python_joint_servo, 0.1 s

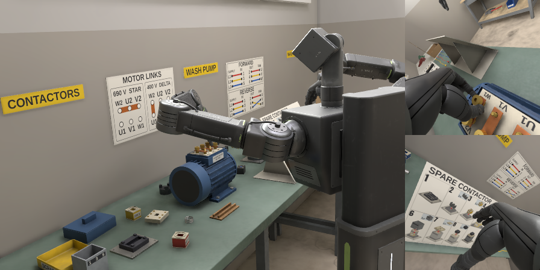R joints 170 74 -134 134 -83 81 -124, 383 -266 302, 0 0 -100, 100 0 0, 81, tips 13 -10 103, 18 89 104, 3 90 105, -11 90 102, -24 88 86. L joints 111 47 -106 92 131 -64 -51, 513 143 199, 0 2 -100, -5 100 2, 9, tips 14 -25 104, 13 -55 106, 5 -38 52, -8 -35 47, -18 -35 43. Torso joints 640. Base. Camera -795 920 599, 85 -47 -23, -50 -87 -7
right.servo_j([2.969, 1.289, -2.337, 2.345, -1.457, 1.414, -2.171])
right.gripper.move(0.081)
right.move_thumb(0.013, -0.010, 0.103)
right.move_index(0.018, 0.089, 0.104)
right.move_middle(0.003, 0.090, 0.105)
right.move_ring(-0.011, 0.090, 0.102)
right.move_little(-0.024, 0.088, 0.086)
left.servo_j([1.942, 0.824, -1.853, 1.614, 2.291, -1.121, -0.887])
left.gripper.move(0.009)
left.move_thumb(0.014, -0.025, 0.104)
left.move_index(0.013, -0.055, 0.106)
left.move_middle(0.005, -0.038, 0.052)
left.move_ring(-0.008, -0.035, 0.047)
left.move_little(-0.018, -0.035, 0.043)
torso.move(0.640)
base.move(0.000, 0.000, 0.000)

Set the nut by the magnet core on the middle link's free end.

right.servo_j([2.968, 1.289, -2.337, 2.344, -1.457, 1.414, -2.172])
left.servo_j([2.157, 0.891, -2.071, 1.882, 1.942, -0.798, -0.077])
left.gripper.move(0.012)
left.move_thumb(0.014, -0.022, 0.104)
left.move_index(0.013, -0.056, 0.106)
left.move_middle(0.005, -0.037, 0.054)
left.move_ring(-0.008, -0.035, 0.048)
left.move_little(-0.018, -0.034, 0.044)
